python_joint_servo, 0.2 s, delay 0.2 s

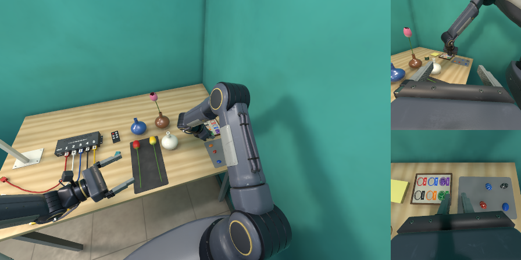R joints 2 61 -1 82 106 -64 138, 550 -338 56, 3 -65 -76, -100 -4 -1, 27. L joints 24 39 1 121 75 69 16, 414 93 220, 25 -96 -9, -97 -25 0, 110. Torso joints 505. Camera 45 -30 775, 60 -25 -76, -39 -92 0
right.servo_j([0.037, 1.065, -0.014, 1.438, 1.843, -1.112, 2.417])
right.gripper.move(0.027)
left.servo_j([0.411, 0.689, 0.016, 2.104, 1.301, 1.198, 0.274])
left.gripper.move(0.110)
torso.move(0.505)

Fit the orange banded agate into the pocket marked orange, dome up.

right.servo_j([0.007, 1.045, -0.041, 1.614, 1.742, -1.035, 2.548])
left.servo_j([0.411, 0.689, 0.016, 2.104, 1.302, 1.197, 0.274])
